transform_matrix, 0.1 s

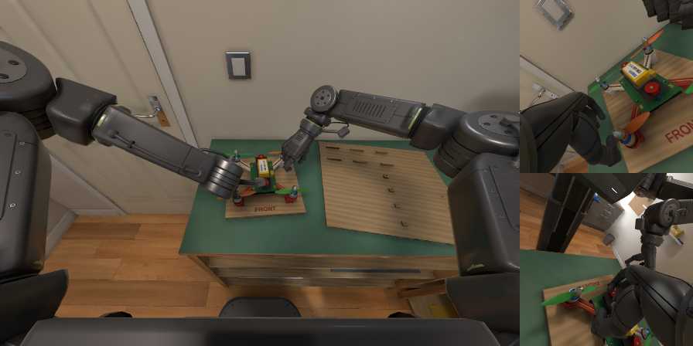R 496 -107 157, 0 0 -100, -63 78 0, 18, tips 14 18 90, 14 61 92, 6 36 62, -8 34 55, -18 33 50. L 440 79 123, 0 -1 -100, -98 -19 0, 18, tips 14 -18 90, 14 -60 91, 5 -37 62, -8 -33 56, -18 -33 50. Base. Head 0 50. Camera 132 0 564, 64 0 -77, 0 -100 0
right matrix: -0.779 -0.626 0.004 0.496 -0.626 0.779 0.002 -0.107 -0.005 -0.001 -1.000 0.157; gripper: 0.018; thumb: 0.014 0.018 0.090; index: 0.014 0.061 0.092; middle: 0.006 0.036 0.062; ring: -0.008 0.034 0.055; little: -0.018 0.033 0.050
left matrix: 0.186 -0.983 0.001 0.440 -0.983 -0.186 -0.008 0.079 0.008 0.001 -1.000 0.123; gripper: 0.018; thumb: 0.014 -0.018 0.090; index: 0.014 -0.060 0.091; middle: 0.005 -0.037 0.062; ring: -0.008 -0.033 0.056; little: -0.018 -0.033 0.050
base: 0.000 0.000 0.000
head: 0.002 0.871

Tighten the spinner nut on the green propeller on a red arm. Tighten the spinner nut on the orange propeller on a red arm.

right matrix: -0.639 -0.769 0.002 0.475 -0.769 0.639 0.004 -0.107 -0.004 0.000 -1.000 0.158; gripper: 0.017; middle: 0.006 0.037 0.061
left matrix: 0.185 -0.983 0.001 0.440 -0.983 -0.185 -0.008 0.078 0.008 0.001 -1.000 0.123; gripper: 0.017; little: -0.017 -0.033 0.050
